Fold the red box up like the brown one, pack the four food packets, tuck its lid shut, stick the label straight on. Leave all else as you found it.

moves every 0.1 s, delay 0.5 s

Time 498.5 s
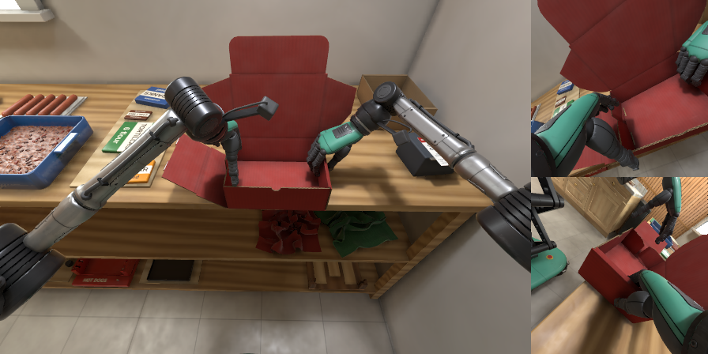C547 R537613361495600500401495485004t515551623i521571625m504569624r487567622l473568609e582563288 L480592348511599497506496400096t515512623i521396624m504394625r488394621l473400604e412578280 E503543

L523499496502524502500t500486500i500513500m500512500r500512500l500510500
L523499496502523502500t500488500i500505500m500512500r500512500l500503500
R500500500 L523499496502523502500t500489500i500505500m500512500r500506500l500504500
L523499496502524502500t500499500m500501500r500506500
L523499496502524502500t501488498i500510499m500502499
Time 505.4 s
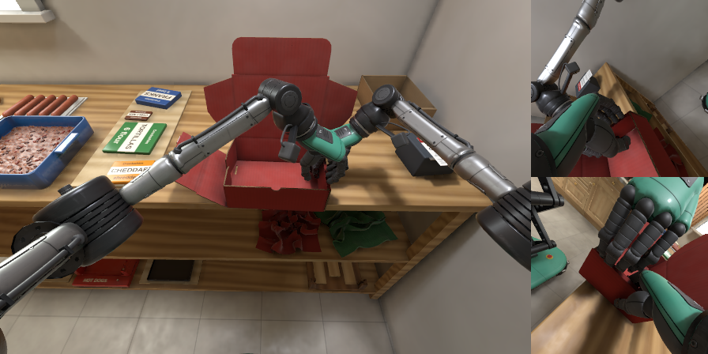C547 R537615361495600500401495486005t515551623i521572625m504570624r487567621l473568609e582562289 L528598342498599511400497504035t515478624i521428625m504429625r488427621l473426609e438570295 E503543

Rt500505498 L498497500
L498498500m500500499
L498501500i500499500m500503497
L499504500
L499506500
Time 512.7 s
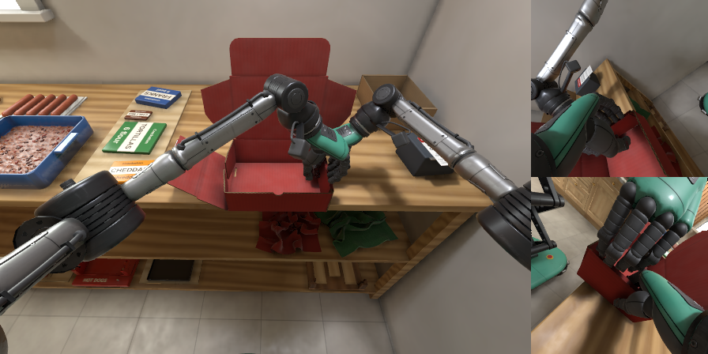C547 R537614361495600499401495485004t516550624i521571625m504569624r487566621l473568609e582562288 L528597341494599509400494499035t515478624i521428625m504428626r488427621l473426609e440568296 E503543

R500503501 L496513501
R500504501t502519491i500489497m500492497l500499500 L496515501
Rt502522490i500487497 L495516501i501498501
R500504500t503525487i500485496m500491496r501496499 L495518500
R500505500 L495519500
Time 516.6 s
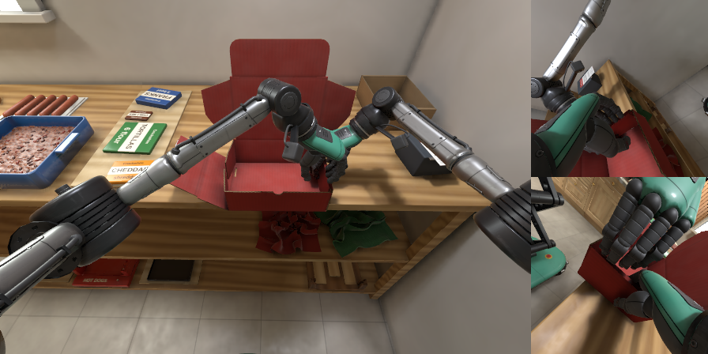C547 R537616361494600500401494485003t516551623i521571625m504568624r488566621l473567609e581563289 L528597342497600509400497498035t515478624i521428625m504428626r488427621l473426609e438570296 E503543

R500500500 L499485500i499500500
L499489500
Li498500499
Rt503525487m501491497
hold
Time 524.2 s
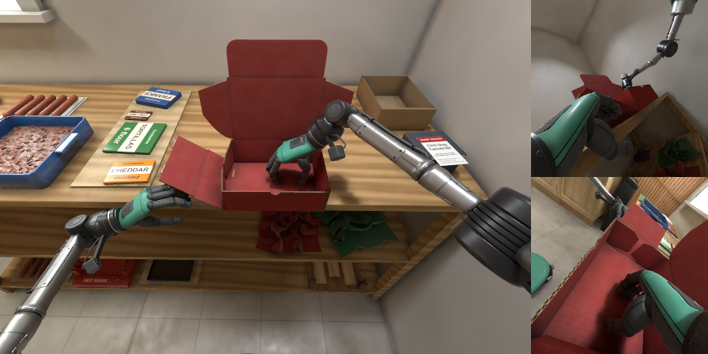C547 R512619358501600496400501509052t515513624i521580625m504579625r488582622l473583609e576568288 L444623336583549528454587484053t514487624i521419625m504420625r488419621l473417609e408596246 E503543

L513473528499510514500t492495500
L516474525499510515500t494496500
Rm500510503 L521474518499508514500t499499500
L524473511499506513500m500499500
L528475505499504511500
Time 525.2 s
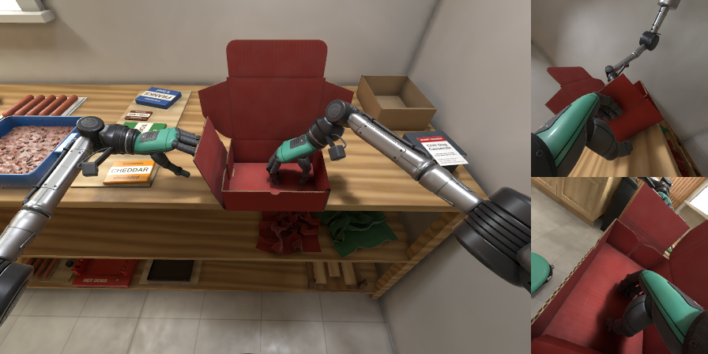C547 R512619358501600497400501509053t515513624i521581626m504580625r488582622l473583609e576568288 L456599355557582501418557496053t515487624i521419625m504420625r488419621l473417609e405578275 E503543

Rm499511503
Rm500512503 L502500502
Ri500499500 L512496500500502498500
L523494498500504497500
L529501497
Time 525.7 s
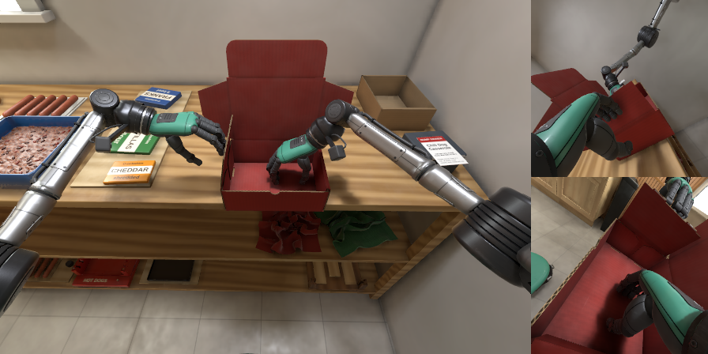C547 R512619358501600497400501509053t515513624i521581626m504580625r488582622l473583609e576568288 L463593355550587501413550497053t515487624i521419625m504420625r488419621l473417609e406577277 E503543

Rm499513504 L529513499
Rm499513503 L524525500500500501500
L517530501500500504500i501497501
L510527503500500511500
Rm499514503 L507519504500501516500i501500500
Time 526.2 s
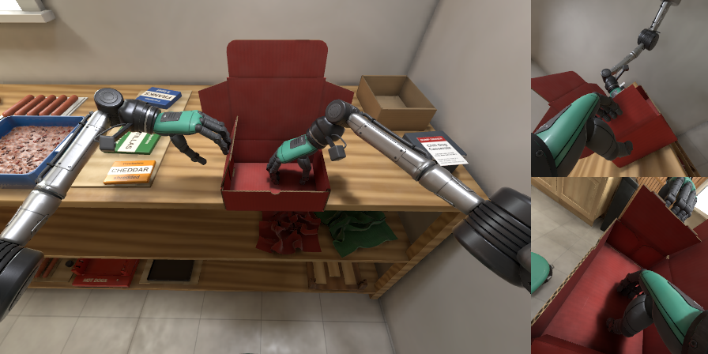C547 R512619358501600497400501509053t515513624i521581625m504580625r488582622l473583609e576568288 L469591354553585499415553500052t515487624i521421625m504419625r488419621l473417609e409578279 E503543

L506513506500501519500i500501500r500502500l500501500e500487512
L505512506500500520500t500493500i499503499m500501500r500505500l500504500
L502512507500500520500t500491500i499503500m500502500
L500513507500500520500
L495516509500500517500t499492500i500503500m500503500l499502500
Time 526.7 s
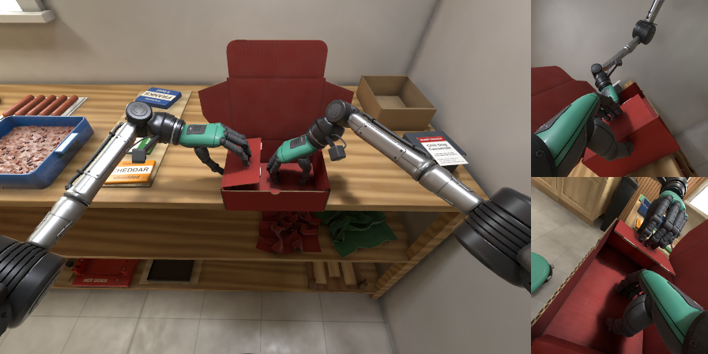C547 R513619358501600497400501509053t515513624i521581625m504580625r488582622l473583609e576568288 L478602354544590499410544501056t515489624i521418626m504418625r488419621l473417609e413580280 E503543

Rm500514503 L491518511501501513500i500503500m500503500r500502500
L489516513501505507500t499497500l500502500
L489511513500511503500t500506500i500498500m500499500r500495500l500495500
L489508512499514500500r499493500
L491507511500514499500i500498500
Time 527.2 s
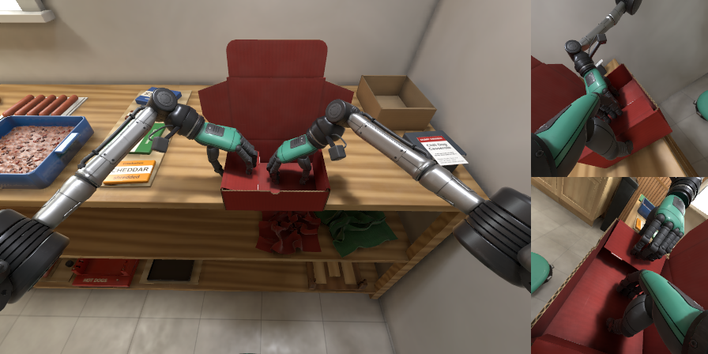C547 R513619358501600497400501509053t515513624i521581625m504581625r488582622l473583609e576568288 L478607356513599499401513501050t516485624i521421625m504419625r488423621l473421609e415573287 E503543

L494505508500509499500m500499500r500498500
hold
Li499503500
Li499504500m500501500r500501500
Rm499513504 L499502502i499505500
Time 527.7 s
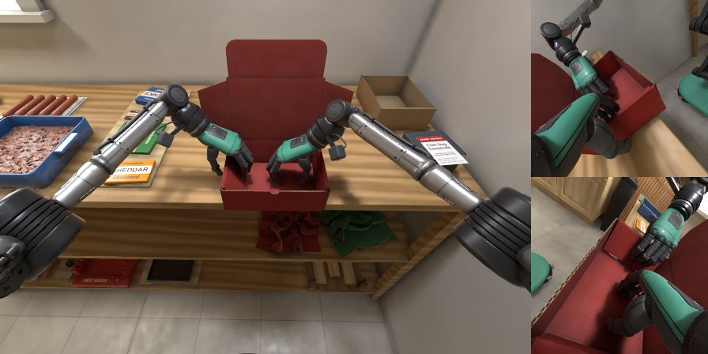C547 R512619358501600497400501509054t515513624i521581625m504581625r488582622l473583609e576568288 L473613360504600499401505514051t515485624i521418625m504419625r488420621l472418610e419570291 E503543

Lt500495500i500501500m500505500r500505500l500504500
Li500499500
Rm499514503 Li500499500m500499500r500505500l500504500
R500512500 Lt500496500m500499500r500505500l500504500
L499501502t500496500r500505500l500504500
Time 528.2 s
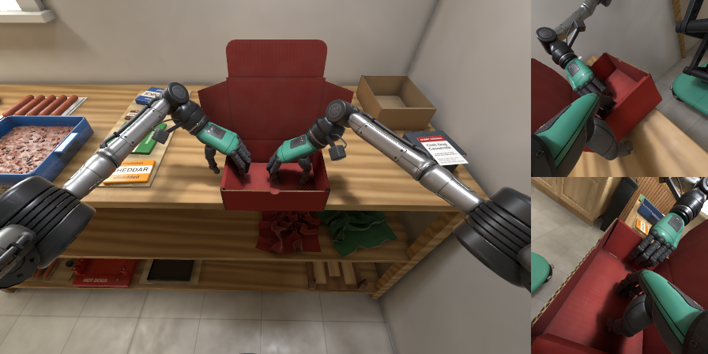C547 R512619358501600497400501509054t515513624i521581625m504581625r488582622l473583609e576568288 L472613362505600498403505522055t515487624i521416625m504419625r488419621l472417609e422568293 E503543

Lr500499500l500504500
Lt500496500r500499500l500504500
Ll500504500
Lt500497500l500505500
Lt500497500l500505500
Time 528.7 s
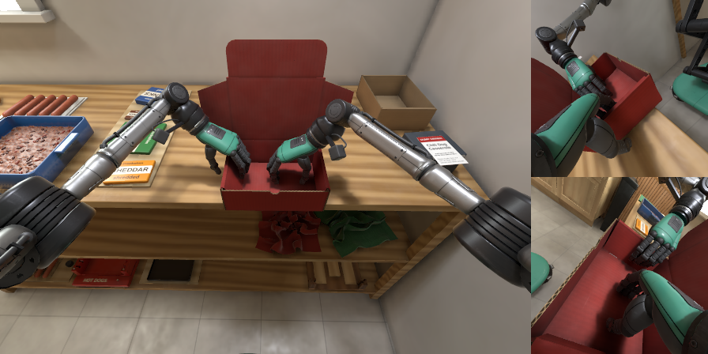C547 R512619358501600497400501509053t515513624i521581625m504581626r488582622l473583609e576568288 L472614362505600498403505522049t515481624i521415625m504419625r488424622l472424609e422568293 E503543

Lt500497500l500505500
Lt500497500l500505500
Rm499515502 Lt500497500l500501500
Lt499497500
Lt499497500
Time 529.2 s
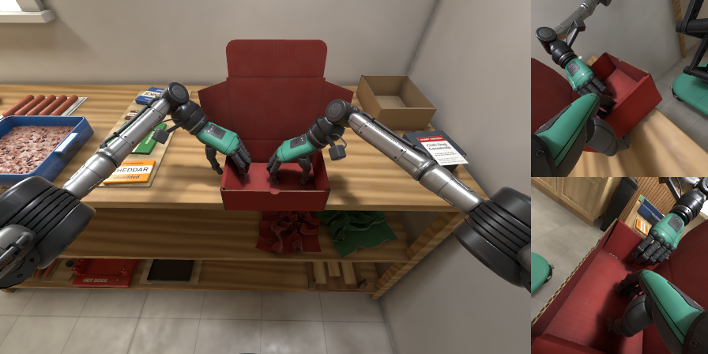C547 R512619358501600497400501509053t515513624i521581625m504581626r488582622l473583609e576568288 L472613362505600498403505522045t515477624i521415625m504418625r488423622l473429609e422568293 E503543

Lt500497500
Lt500497500
Lt500497500
Lt500497500
Lt500497500
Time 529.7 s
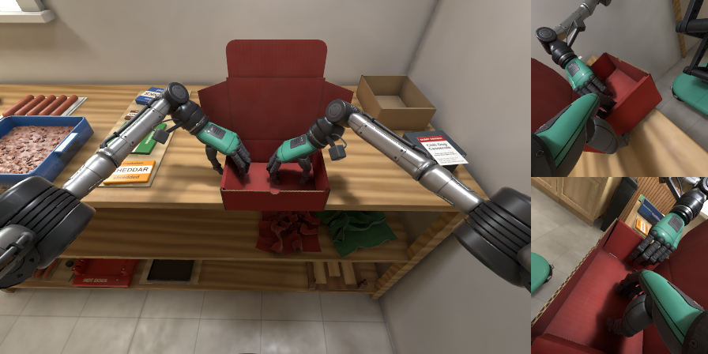C547 R512619358501600497400501509054t515513624i521581625m504581625r488582622l473583609e576568288 L472613362505600498403505522040t515471624i521415625m504418625r488423622l472432610e422568293 E503543

Rm499515503 Lt500497500
Lt500497500
Lt500497500
Lt500497500
Lt500497500
Lt500497500
Lt500497500
Lt500497500
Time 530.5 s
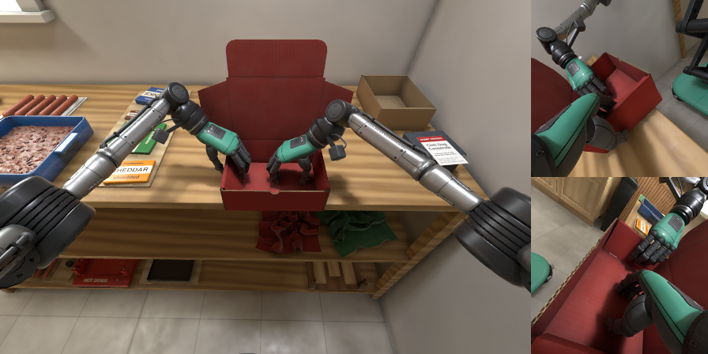C547 R512619358501600497400501509054t515513624i521581625m504581625r488582622l473583609e576568288 L472613362505600498403505522034t515466624i521415625m504418625r488423622l472432610e422568293 E503543

Lt500496498i500503500m500502500r500499500l500488500
Rm499515504 Lt501485493i500510499m500505499r500500499
Lt503474487i500516498m500509498r500501500
Lt503472486i500517498m500509498r500503500l500499500
Lt503477489i499513499r500503500l500499500
Lt503476488i499515499m500508499r500502500
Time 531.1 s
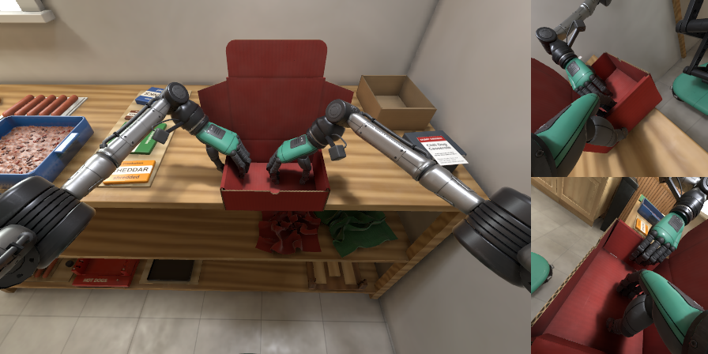C547 R512619358501600497400501509054t515513624i521581625m504581625r488582622l473583609e576568288 L472613362505600498403505522030t515461625i521415625m504418625r488423622l472430610e422568293 E503543

Rm499517503 Lr500498500
Lt503475488i500515498r500499500
Rm499517503 L501500502r500501500
Lr500504499
Rm499518503
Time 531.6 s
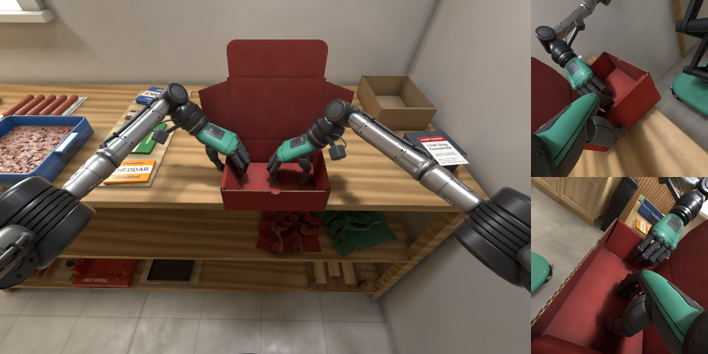C547 R512619358501600497400501509053t515513624i521581625m504580625r488582622l473583609e576568288 L471614362505600498402505521021t516457623i521419625m504422625r487425621l473420610e422568293 E503543

Lt503475487i499515498r500499500
hold
L501500502
L501499502i500515498m500507498r500501500
Rm498518502 L499498502
L498497502m500508498r500504500
L497497502r500502500
L497496502
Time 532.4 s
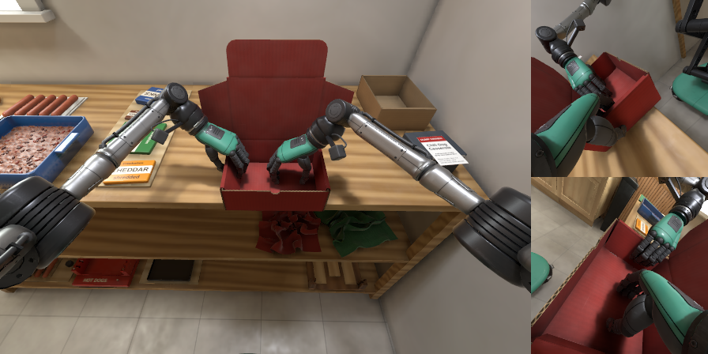C547 R512619358501600497400501509053t515513624i521581625m504580625r488582622l473583609e576568288 L471614362505600498402505521020t515457623i521420625m504423625r487425621l473420610e422568293 E503543

L497495501i500516497r500498500
L497495501
Rm499513503 L497494501r501500500
Rm499512503 L497495501t503475488r500503500
Rm499511503
Rm499510504
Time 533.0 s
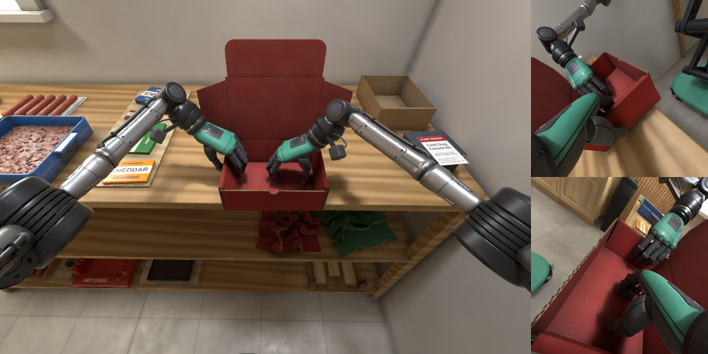C547 R512619358500600497400501509055t515513624i521581625m504584625r488582622l473583609e576568288 L470613362505600498402505521020t515456623i521420625m504423625r487427621l473420610e421568293 E503543

Rm499509504 Li499516497m501509497
Rm499509504 L501498501t504477488i499517497r500503499
Rm499508503 L503496501
L504497501
Rm499508503 Lt504476488m500507499r500502500
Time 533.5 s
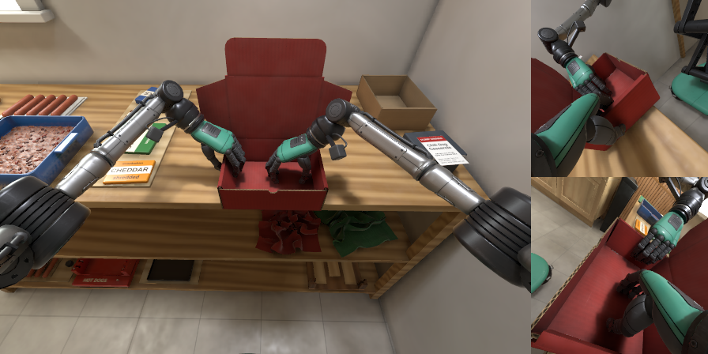C547 R512618358500600497400500508056t515513624i521581625m504585625r488582622l473583609e576568288 L469613362505600498402505521016t515454622i521421625m504424625r487427621l473420610e421568293 E503543

Rm499508503 Lt504475487
Rm499507503 Lt504474487r500502500
Lt504473486i500514497
Rm500506503 Lm500506498
L502496501
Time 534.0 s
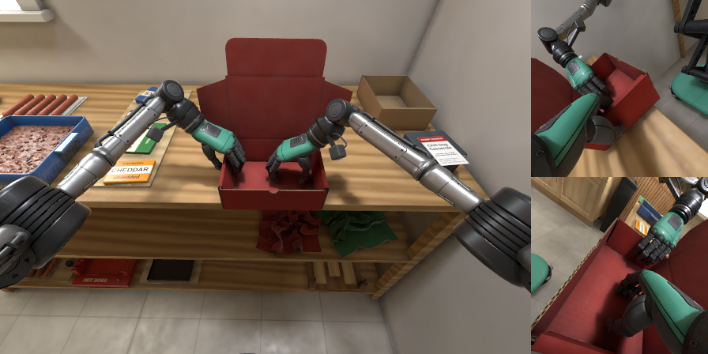C547 R512618358500600497400500509055t515513624i521581625m504583626r488582622l473583609e577568288 L470613362505600498402505521013t515454623i521425625m505428624r487430621l473420610e421568293 E503543

L501495501
Rm500506503 L501495501t504473487
L500495501
Rm499505503 L500495501
L500494501i499514497m500506498
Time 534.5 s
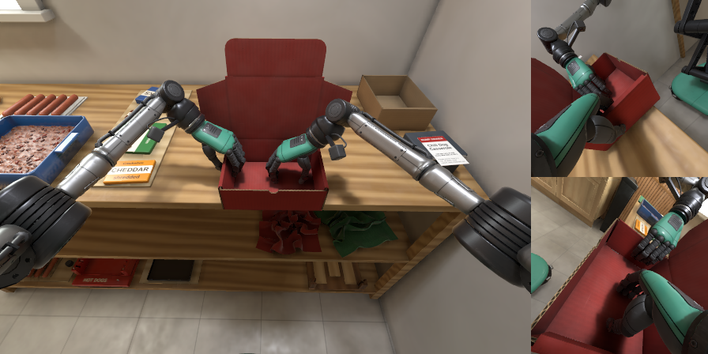C547 R512618358500600497400500509054t515513624i521581625m504583626r488582622l473583609e577568288 L470613362505600498402505521012t515454623i521426625m505429624r487432621l472420610e422568293 E503543

L500494501m500507498r500502500
Rm499505502 L500495501t504476488i500515497
L502497501
L504499501t503478489
Rm500504503 L505500501t503477488i499514496
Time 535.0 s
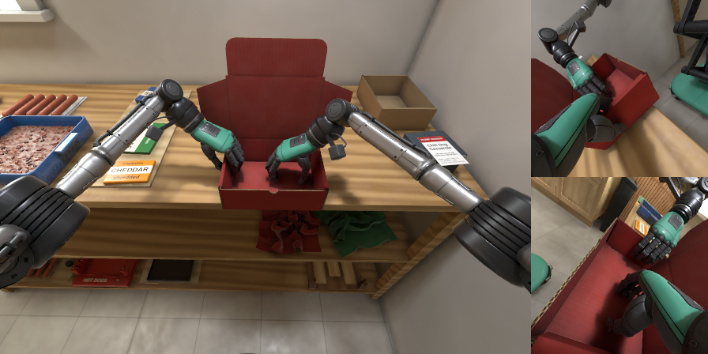C547 R512618358500600497400500509054t515513624i521581625m504582626r488582622l473583609e577568288 L469612362505600498402505521009t515451623i521426625m505429624r487432621l472420610e421567293 E503543

L506500501t503476488m500505499r500501500
L506500501
hold
Lt503473487i500515496m500507498r500502500
hold
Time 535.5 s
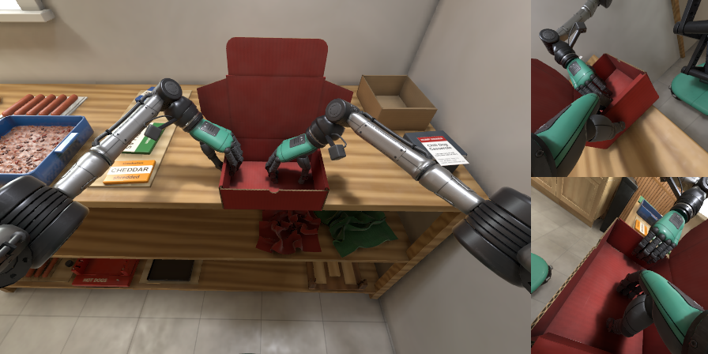C547 R512618358500600497400500508054t515513624i521581625m504582625r488582622l473583609e577568288 L469612362505600498402505521004t516449623i521429625m504432624r487434621l472420610e421567293 E503543

Rm500507503 Lr500502500
R502505498498500498500t500505500i500495500m500497501r500495500l500494500 Lt502473486r500502500
R501493499500500499500m500496501e504494502
R500476499500500500500i500495500m500495500r500495500l500494500
R499456499t500504500i500496501m500494500r500495500l500496500 L500501499
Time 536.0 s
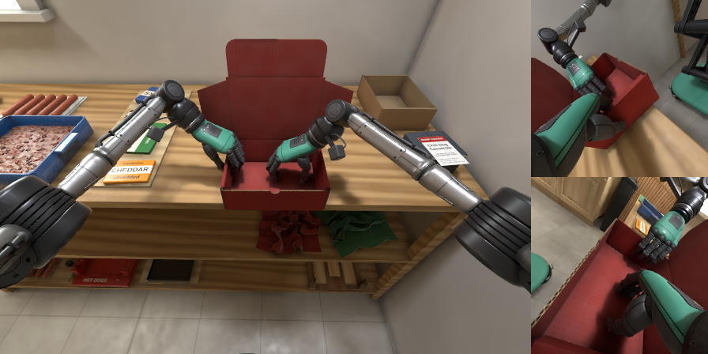C547 R512619358500600497400501509053t515513624i521581625m504580625r488582622l473583609e576568288 L470613362505600498402505521004t516450624i520430625m504432624r488435621l472420610e422568293 E503543

R496446496500500500500t500504500i500496501r500495500
R492445494501499499500t500504500i500496500 L499502499t502475487m500508497r500502499
R481455489502498498500t500504499m500498499
R467470483503497498500t501510498i500495499m500497499 L500502500
R455486478504497497500t500501500i501500500m500501500
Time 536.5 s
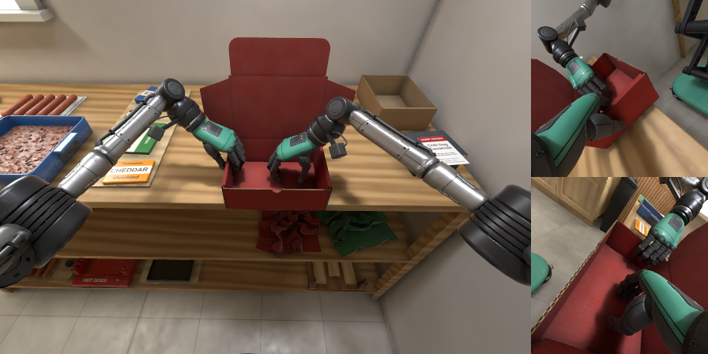C547 R512613357500600497400500509044t515517624i521576625m504575626r488577622l473577609e579564288 L470612362505600498403505522003t516449623i521429625m504432625r487435621l472420610e421567292 E503543

R450495477505497497500i500501500e484498507 Lt501476487r501503499
R449499476505496497500e481498507 L500501499
R450501476505496497500e478499507
R460500481504497498500
R479500490
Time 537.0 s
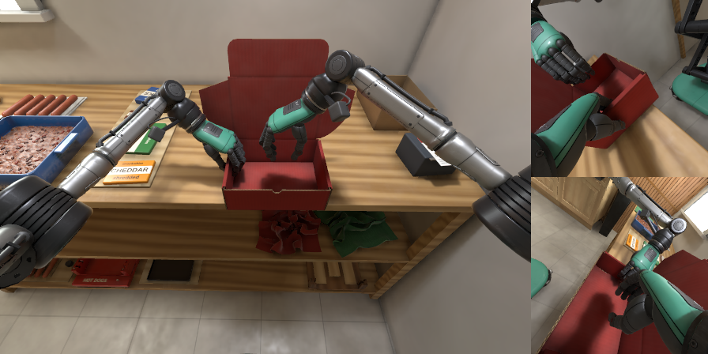C547 R505593353502600500400502507032t515524624i521571625m504570625r488572622l473575609e579559290 L470613362505600498403505522003t516449623i520429625m504432624r487435621l472420610e422568292 E503543

L500501500
hold
R501500500
R500501500
R498507502
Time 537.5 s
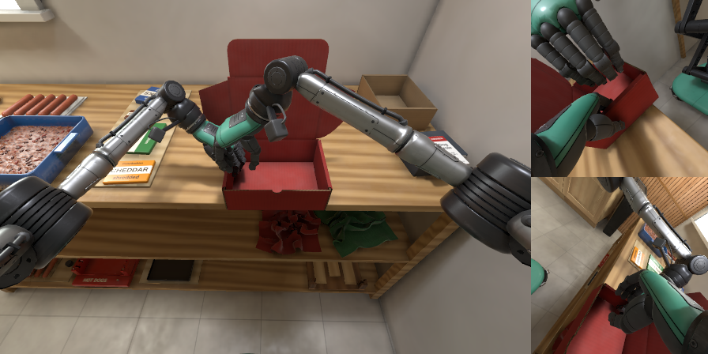C547 R480591341508599509400508501035t515523624i521572625m504572625r488572622l473575609e569558294 L470613362505600498403506522003t516449623i520429625m504432624r488435621l472420610e422568292 E503543

R498514504500499500500
R498516503 Lt501477488
R499512501
R500510500
R501509500
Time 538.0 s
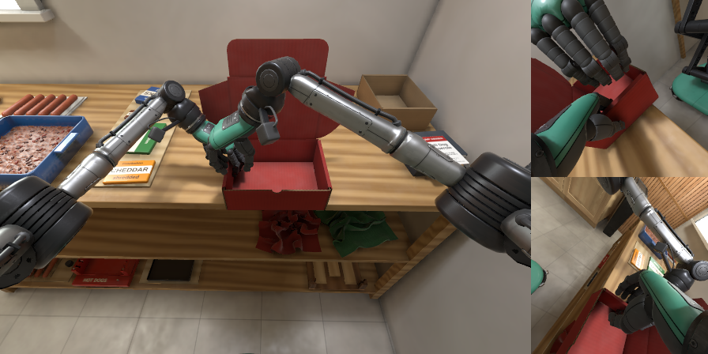C547 R480592341507599509400507501035t515523624i521572625m504572625r488572622l473575609e568559294 L470613362505600498403506522003t516449623i520429625m504432624r488435621l472420610e422568292 E503543

R502507500
hold
hold
Ri501501501
R502507501
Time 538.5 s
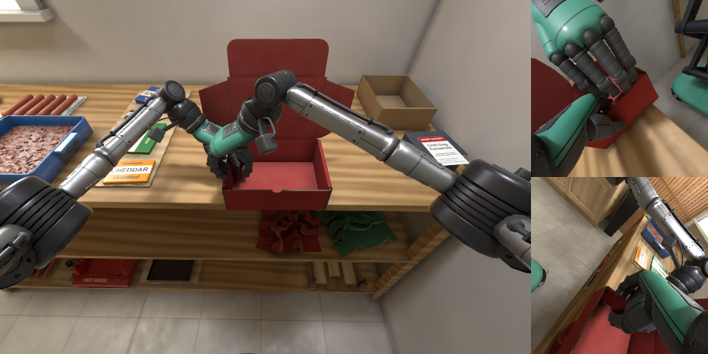C547 R479597342507599509400507500034t515523624i521572625m504572625r488572622l473575609e567561293 L470613362505600498403506522003t516449623i520429625m504432624r488435621l472420610e422568292 E503543

R502508501 L500502500
R503510500
R504512500i500503502 L500503500
R505514500 L500504500
R505515501499500498500 Lt500478489m501509497r500503499
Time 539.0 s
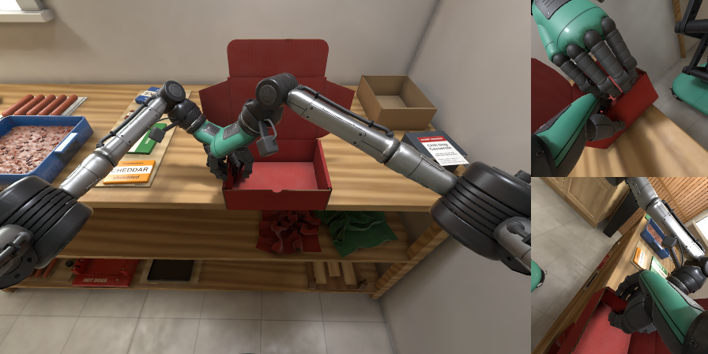C547 R479598342506599509400506500034t515523624i521571625m504572625r488572622l473575609e568561293 L470613362505600498402505522003t516449623i520429625m504432624r488435621l472420610e422568293 E503543

R505518501 L500505500
R506520501i501504501
R506521501 L499506501
R506521501i501505501
Ri502505502
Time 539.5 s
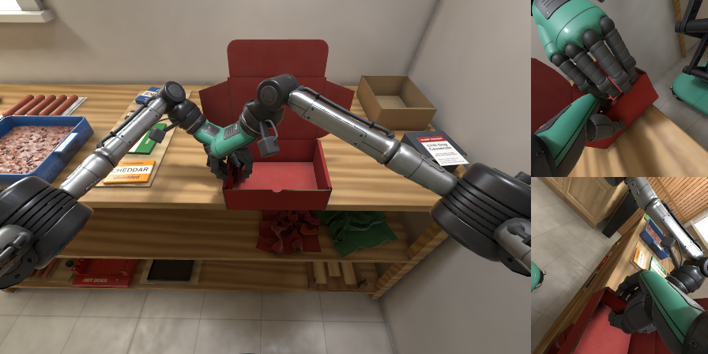C547 R479598343504599510400504500034t515522624i521570625m504572625r488572622l473575609e568562293 L470613362505600499402505521003t515449623i520429625m504432624r488435621l472420610e422568293 E503543

hold
hold
hold
Ri502505502
R505517501
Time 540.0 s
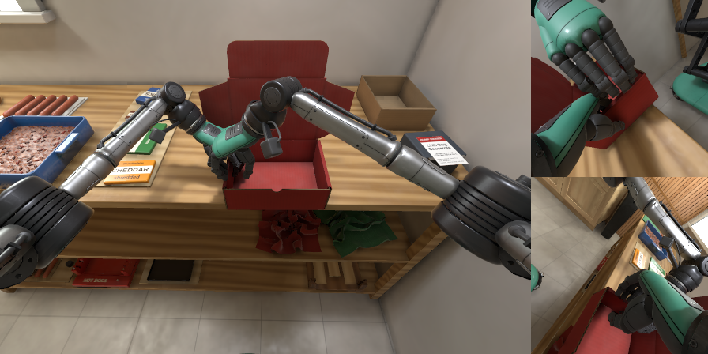C547 R479598343502600509400502500034t515522624i520571625m504572625r488572622l473575609e569563293 L470613363506600499402506521003t515449623i520429625m504432624r487435621l472420610e422568294 E503543

R504512501i502506502 L500505501
R502506501
R500501500 L500504500
R506491500 L500503500
R518479500i500503501
R533472501501504500500i499498500 L500502500
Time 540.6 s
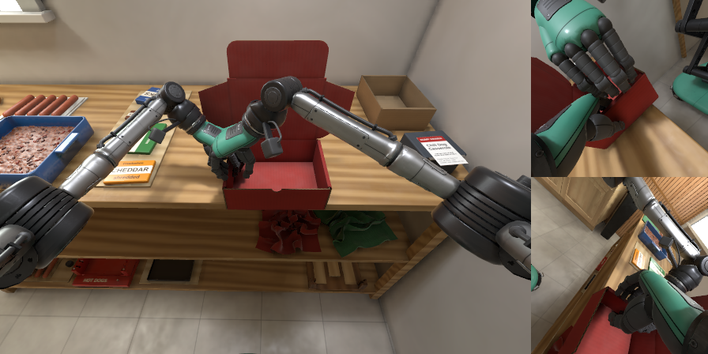C547 R479598343502600509400502500035t515522624i521572625m504572625r488572622l473575609e569562293 L470613362506600499402506521003t515449623i520429625m504432624r487435621l472420610e422568293 E503543

R546477500500511503500i499496499e543494487
R553483500500516506500i499496498 L501501500
R556485501500519508500
R556485500500520508500
R555485500499520507500 L500500500
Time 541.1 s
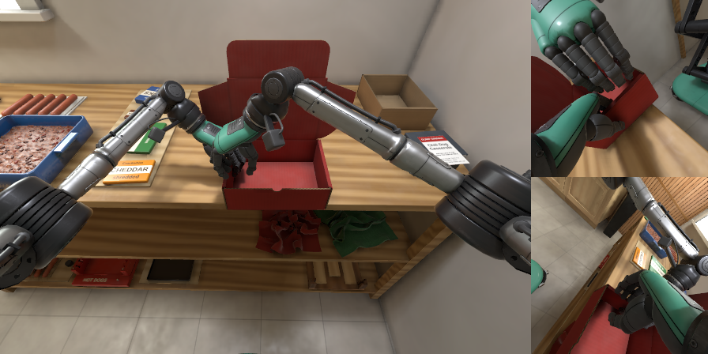C547 R484592342506599509400506500037t515522624i522576627m504572625r488572622l473575609e573559292 L470613362506600498403506522003t515449623i520429625m504432624r488435621l472420610e422568292 E503543

R555486500499520507500 L500499500
R555486500499519507500
R556486500500519508500 Lm500510496
R555485500500520508500 L501498500
R544489499500516506500e525486468
